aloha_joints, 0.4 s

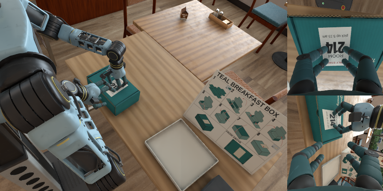R joints 16 33 -88 130 149 88 -101, 308 -29 192, 74 13 -67, 66 10 75, 60, tips 19 -38 131, 19 38 131, -19 38 131, -19 -38 131. L joints 30 20 -59 90 34 -90 -27, 416 68 103, 2 1 -100, -16 99 0, 35, tips 19 26 131, 19 -25 131, -19 -25 131, -19 26 131. Torso joints 856. Base. Camera 93 -506 899, 40 45 -80, 83 -55 11
[0.532, 0.341, -1.033, 1.576, 0.598, -1.577, -0.464, 0.32, 0.019, 0.026, 0.131, 0.019, -0.025, 0.131, -0.019, -0.025, 0.131, -0.019, 0.026, 0.131, 0.279, 0.574, -1.540, 2.268, 2.608, 1.538, -1.757, 0.54, 0.019, -0.038, 0.131, 0.019, 0.038, 0.131, -0.019, 0.038, 0.131, -0.019, -0.038, 0.131, 0.856, 0.000, 0.000, 0.000]

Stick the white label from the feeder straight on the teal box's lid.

[0.496, 0.352, -1.051, 1.605, 0.576, -1.564, -0.438, 0.31, 0.019, 0.025, 0.131, 0.019, -0.026, 0.131, -0.019, -0.026, 0.132, -0.019, 0.025, 0.131, 0.282, 0.577, -1.543, 2.270, 2.607, 1.544, -1.754, 0.54, 0.019, -0.038, 0.131, 0.019, 0.038, 0.131, -0.019, 0.038, 0.131, -0.019, -0.038, 0.131, 0.856, 0.000, 0.000, 0.000]
